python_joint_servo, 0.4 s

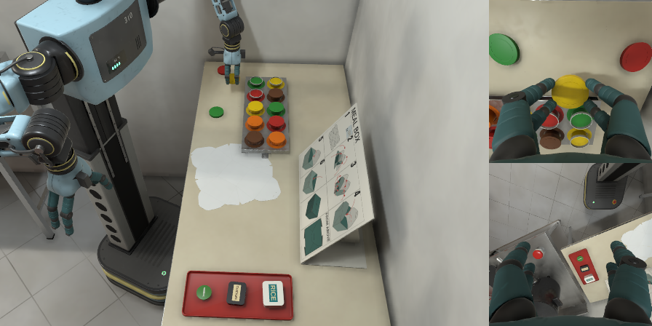R joints 85 114 -72 139 101 -97 -64, 268 -393 373, 0 0 -100, 0 100 0, 112, tips 19 -66 131, 19 66 131, -19 66 131, -19 -66 131. L joints 35 104 -97 115 69 -31 -44, 190 476 76, 0 0 -100, -40 92 0, 43, tips 19 29 131, 19 -30 131, -19 -30 131, -19 29 131. Torso joints 896. Base. Camera 814 -712 1134, -28 58 -76, 90 44 0
right.servo_j([1.484, 1.989, -1.262, 2.420, 1.766, -1.695, -1.122])
right.gripper.move(0.112)
right.move_thumb(0.019, -0.066, 0.131)
right.move_index(0.019, 0.066, 0.131)
right.move_middle(-0.019, 0.066, 0.131)
right.move_ring(-0.019, -0.066, 0.131)
left.servo_j([0.605, 1.812, -1.686, 2.009, 1.201, -0.535, -0.765])
left.gripper.move(0.043)
left.move_thumb(0.019, 0.029, 0.131)
left.move_index(0.019, -0.030, 0.131)
left.move_middle(-0.019, -0.030, 0.131)
left.move_ring(-0.019, 0.029, 0.131)
torso.move(0.896)
base.move(0.000, 0.000, 0.000)

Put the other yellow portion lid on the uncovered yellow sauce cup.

right.servo_j([1.484, 1.988, -1.262, 2.419, 1.766, -1.696, -1.122])
left.servo_j([0.681, 1.614, -1.515, 1.623, 1.567, -0.734, -1.147])
left.gripper.move(0.028)
left.move_thumb(0.019, 0.024, 0.130)
left.move_index(0.019, -0.023, 0.130)
left.move_middle(-0.019, -0.023, 0.130)
left.move_ring(-0.019, 0.023, 0.130)
